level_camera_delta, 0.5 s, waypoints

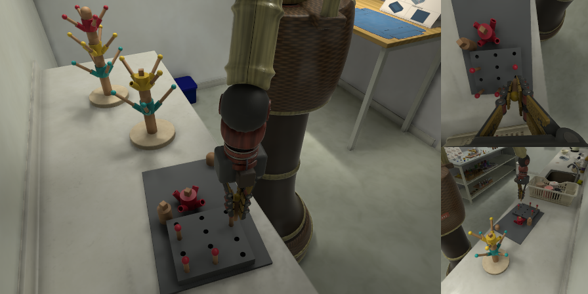R 31 550 433, -3 100 5, 97 1 26, 10. Base. Camera 697, 0 65 76, 100 1 0

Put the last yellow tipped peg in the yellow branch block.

R372434619533526502490 B500500500
